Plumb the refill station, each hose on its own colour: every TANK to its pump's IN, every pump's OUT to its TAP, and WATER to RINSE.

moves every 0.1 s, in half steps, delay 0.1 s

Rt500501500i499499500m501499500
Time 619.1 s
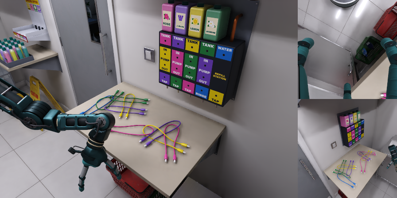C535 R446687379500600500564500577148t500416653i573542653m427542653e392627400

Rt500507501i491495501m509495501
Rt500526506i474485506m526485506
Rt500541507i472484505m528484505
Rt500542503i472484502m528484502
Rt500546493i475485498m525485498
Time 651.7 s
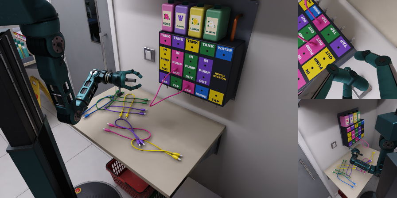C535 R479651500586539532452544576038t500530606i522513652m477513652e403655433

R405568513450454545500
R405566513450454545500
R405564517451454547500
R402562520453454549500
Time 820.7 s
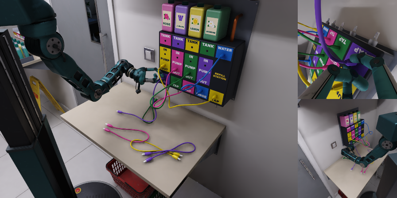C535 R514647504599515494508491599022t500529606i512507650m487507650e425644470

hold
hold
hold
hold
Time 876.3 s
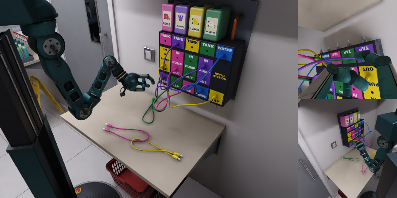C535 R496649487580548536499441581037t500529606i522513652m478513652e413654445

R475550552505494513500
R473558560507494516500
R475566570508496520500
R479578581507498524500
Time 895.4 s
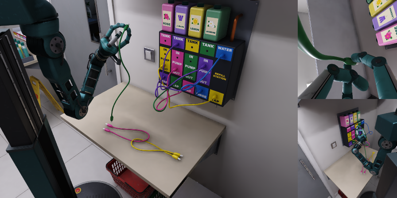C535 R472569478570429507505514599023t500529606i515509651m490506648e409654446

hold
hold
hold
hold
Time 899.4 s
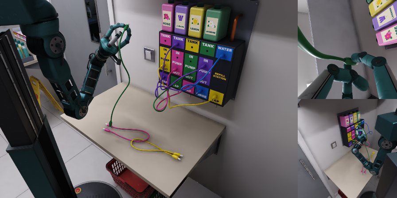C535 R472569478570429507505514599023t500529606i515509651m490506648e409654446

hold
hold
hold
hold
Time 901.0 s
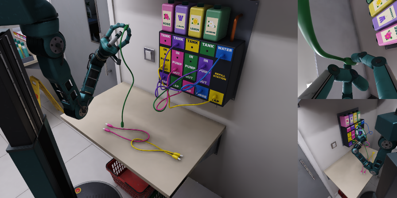C535 R472569478570429507505514599023t500529606i515509651m490506648e409654446

hold
hold
hold
hold
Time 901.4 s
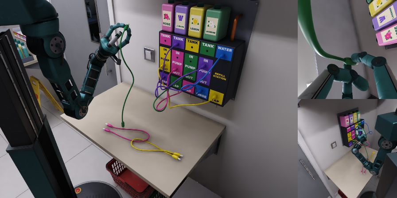C535 R472569478570429507505514599023t500529606i515509651m490506648e409654446

hold
hold
hold
hold
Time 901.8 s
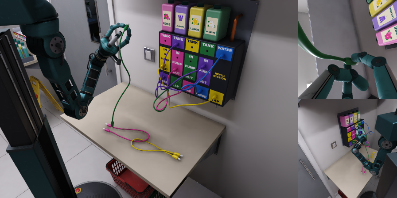C535 R472569478570429507505514599022t500529606i515509651m490506648e409654446

hold
hold
hold
hold
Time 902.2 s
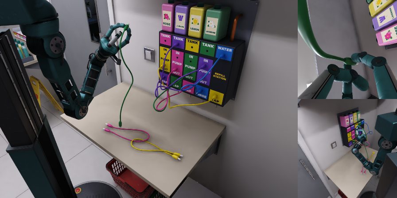C535 R472569478570429507505514599023t500529606i515509651m490506648e409654446

hold
hold
hold
hold
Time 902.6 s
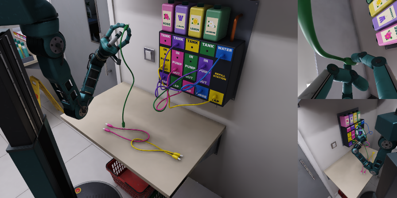C535 R472569478570429507505514599022t500529606i515509651m490506648e409654446

hold
hold
hold
hold
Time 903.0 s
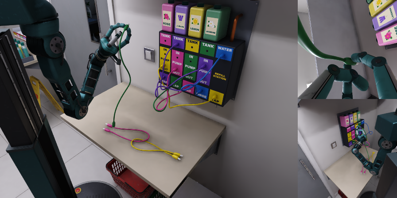C535 R472569478570429507505514599023t500529606i515509651m490506648e409654446

hold
hold
hold
hold
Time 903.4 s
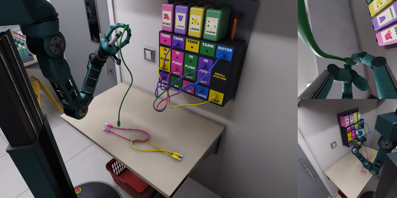C535 R472569478570429507505514599023t500529606i515509651m490506648e409654446

hold
hold
hold
hold
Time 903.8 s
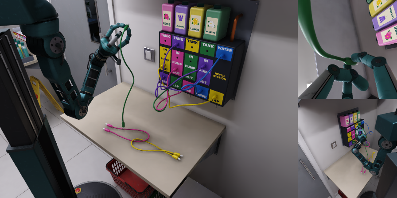C535 R472569478570429507505514599022t500529606i515509651m490506648e409654446

hold
hold
hold
hold
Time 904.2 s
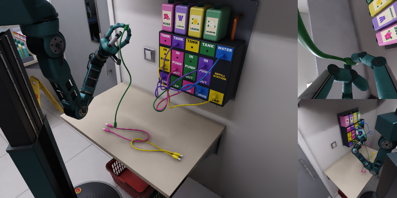C535 R472569478570429507505514599023t500529606i515509651m490506648e409654446

hold
hold
hold
hold
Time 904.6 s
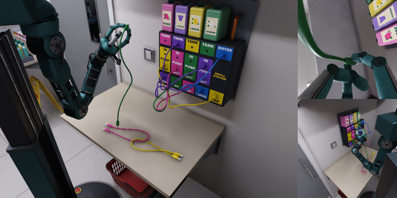C535 R472569478570429507505514599022t500529606i515509651m490506648e409654446

hold
hold
hold
hold
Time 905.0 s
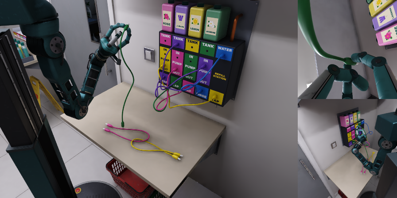C535 R472569478570429507505514599023t500529606i515509651m490506648e409654446

hold
hold
hold
hold
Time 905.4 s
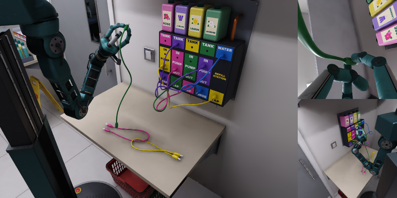C535 R472569478570429507505514599023t500529606i515509651m490506648e409654446

hold
hold
hold
hold
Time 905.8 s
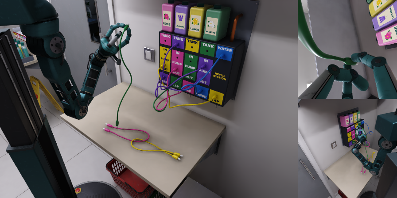C535 R472569478570429507505514599022t500529606i515509651m490506648e409654446

hold
hold
hold
hold
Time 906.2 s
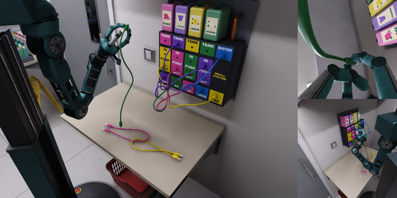C535 R472569478570429507505514599023t500529606i515509651m490506648e409654446

hold
hold
hold
hold
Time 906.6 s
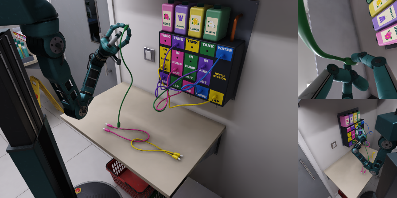C535 R472569478570429507505514599022t500529606i515509651m490506648e409654446

hold
hold
hold
hold
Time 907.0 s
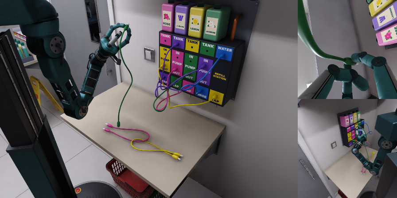C535 R472569478570429507505514599023t500529606i515509651m490506648e409654446

hold
hold
R506508491499498506500
R516520483497496514500
R541540482488494526500
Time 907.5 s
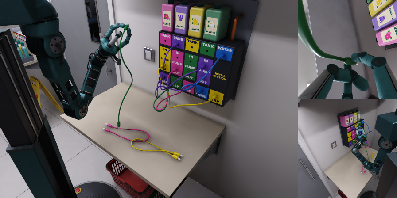C535 R473570477572431508503515599023t500529606i515509651m490506648e408654444

R566556487478494538500
R591560495472500543500
R608554500475508542500
R619546490486514538500
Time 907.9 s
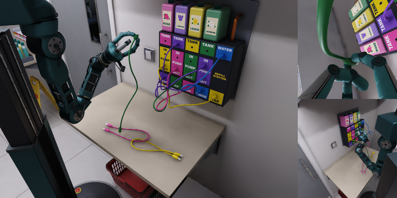C535 R488581475587453518496529596022t500529606i515509651m490506648e408654441

R622540475498518536500
R618534455511518537500
R612530442519518537500
R610526433525516536500
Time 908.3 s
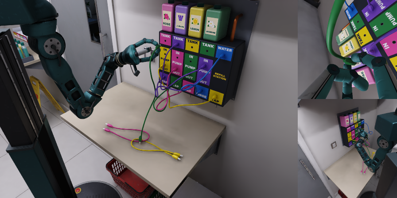C535 R512590469597477508499528596023t500529606i515509651m490506648e421652450

R611522429529516535500
R609516427533514538500
R608510435535510536500
R598494472537506530500
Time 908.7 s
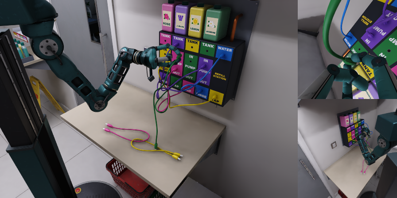C535 R535595454600501495504508600022t500529606i515509651m490506648e442643454

R587482512534506523500
R569486543522508511500
R552500556511510498500
R533504548
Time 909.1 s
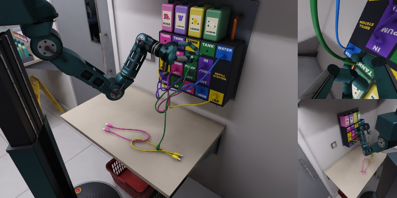C535 R551594457599514492509489599022t500529606i515509651m490506648e456631461

R520500531
R510498512
hold
hold
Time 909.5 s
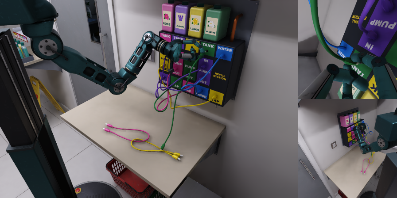C535 R555594463599513490511488599022t500529606i515509651m490506648e457629463

hold
hold
hold
R502498502494504507500
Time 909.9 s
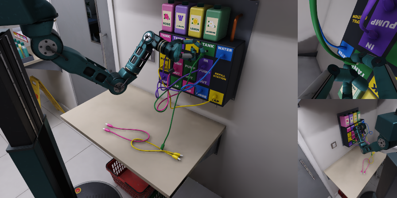C535 R555594463599513490511488599022t500529606i515509651m490506648e457629463

R503498505489508512500
R503496507485510515500
R502496509485510515500
R501496506492506511500
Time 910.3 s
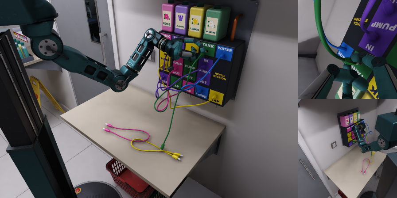C535 R556594463597520484517497598022t500529606i515509651m490506648e460625467

hold
hold
hold
hold
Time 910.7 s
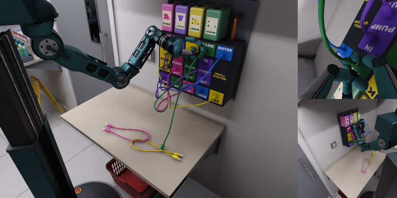C535 R556593464596522482519500598022t500529606i515509651m490506648e461624467

hold
R504498503498500502500
R507498504497498504500
R511498508498498502500
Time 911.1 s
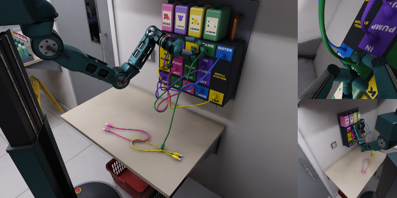C535 R556593464596523482519501598022t500529606i515509651m490506648e461623468

R510500510
R510500512
R508500512
R506500509
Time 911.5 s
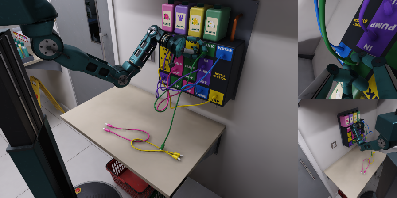C535 R558593466596523482518501598022t500529606i515509651m490506648e462622469

R506502509
hold
R506502509
hold
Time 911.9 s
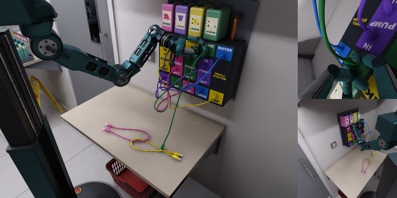C535 R558593466596523482518501598022t500529606i516509651m490506648e462621469

hold
R514506519498496502500
R522508531497494504500
R522508531497494504500
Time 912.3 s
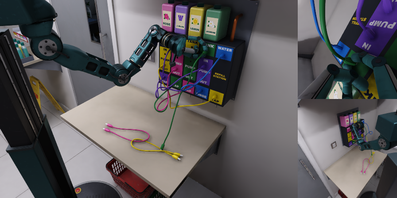C535 R559593467596523482518502598022t500529606i516509651m491505648e463620469

R520510533497492504500
hold
R520510533
hold
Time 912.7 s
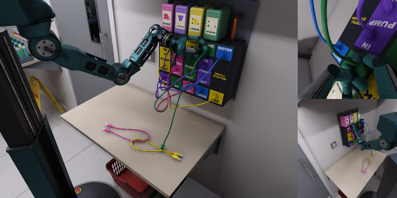C535 R560593468596524484516503599022t500529606i516509650m491505648e463620470

hold
hold
R510508519500500500500
R504506511502502498500
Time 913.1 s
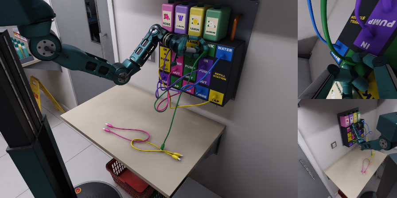C535 R560593468596524484516502599022t500529606i516509650m491505648e463620470

R501502504502502498500
R496500499500502500500
R496500497
hold
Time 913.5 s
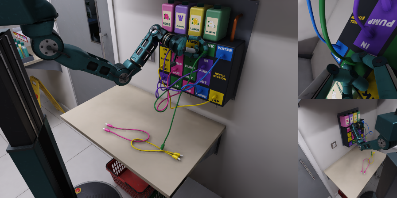C535 R560593468596523482518502598022t500529606i516509650m491505648e463621469

R498500498
hold
Ri494496496m503498496
Ri513508499m489506498
Ri512507497
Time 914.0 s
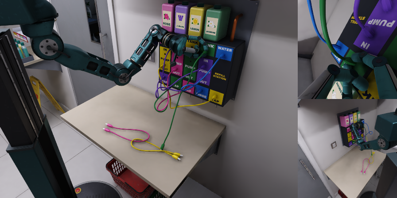C535 R560593468596523482518502598024t500529606i517510650m490506648e463621469

Ri512507497m489506497
R500498502i503502500m489506496
R499500504i497498502m487507498
Ri495497503m483510502
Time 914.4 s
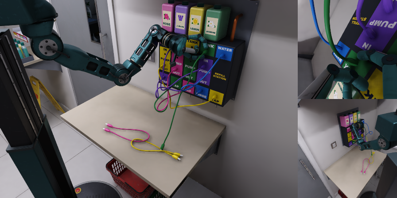C535 R559593467596523482518501598041t500529606i528516648m479512642e463621469

R501502504m486508506
Ri497498501m496502506
Ri498499500m507496504
Rm511494504
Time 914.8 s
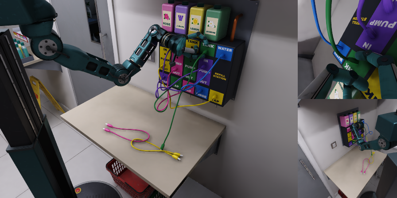C535 R559592467596523482518501598044t500529606i523513651m470517647e462621469

Rm511494503
Rm512493501
R501504504m509495498
R490498508m502499495
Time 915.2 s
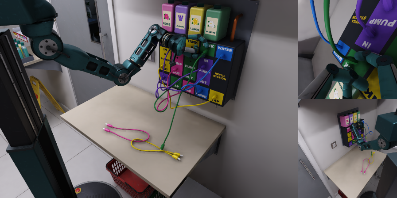C535 R559593467596523482518501598033t500529606i523513651m483510650e462621469

R471488512i500500501m495503499
R435474509498500502500m492504503
R407470497493498505500m494503505
R404498459487496512500i499500501
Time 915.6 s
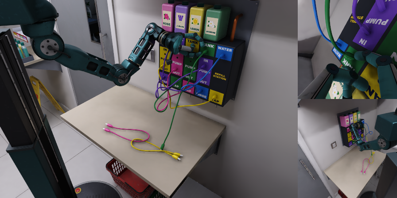C535 R553591469596523482518502598035t500529606i523513651m481511648e460622471

R416540421482494519500m499501502
R436572397479494522500
R445586394477494524500
R446590399477494524500
